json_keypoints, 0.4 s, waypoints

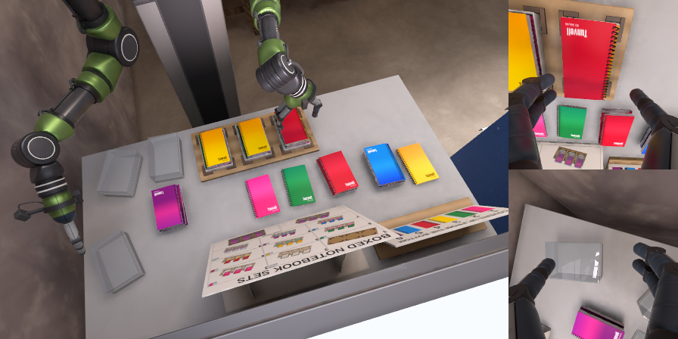R 467 -421 161, 31 -29 -91, -91 -37 -19, 102, tips 0 -60 146, 12 59 147, -12 59 146. L 288 254 111, 1 1 -100, 1 100 1, 97, tips 0 58 146, 12 -57 147, -12 -56 147. Base. Camera 755 26 881, -40 6 -91, 27 96 -6
{"right": {"points": [430.4, -385.9, 269.5, 522.4, -398.0, 172.1, 411.7, -443.5, 149.3], "thumb": [0.0, -59.8, 145.5], "index": [11.5, 58.7, 146.7], "middle": [-11.5, 59.5, 146.4]}, "left": {"points": [286.3, 252.7, 230.9, 288.2, 312.2, 111.3, 287.1, 195.1, 110.4], "thumb": [0.0, 57.7, 145.5], "index": [11.5, -56.6, 146.7], "middle": [-11.5, -56.4, 147.0]}, "base": [0.0, 0.0, 0.000]}

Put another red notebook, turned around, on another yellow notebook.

{"right": {"points": [431.4, -386.0, 269.1, 523.5, -397.9, 171.6, 412.5, -443.6, 148.8], "thumb": [0.0, -60.0, 145.5], "index": [11.5, 59.1, 146.7], "middle": [-11.5, 59.9, 146.5]}, "left": {"points": [438.0, 328.5, 202.4, 438.1, 387.2, 82.4, 439.0, 269.7, 82.4], "thumb": [0.0, 58.1, 145.5], "index": [11.5, -57.1, 146.7], "middle": [-11.5, -56.9, 146.9]}, "base": [0.1, -0.1, 0.000]}
